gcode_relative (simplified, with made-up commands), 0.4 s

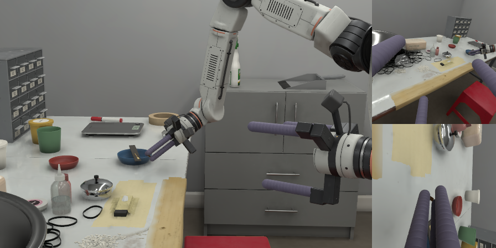R 507 -627 71, 86 5 -50, 39 55 74, 12. L 574 106 298, 42 -90 -7, -84 -42 34, 116. Camera 1077 820 544, -42 -88 -24, -90 43 0

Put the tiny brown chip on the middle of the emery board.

T1 G91 G1 X-3.3 Y-61.5 Z0.7 A9.0 B5.2 C-12.3 S11.5
T2 G91 G1 X-0.1 Y-0.3 Z0.1
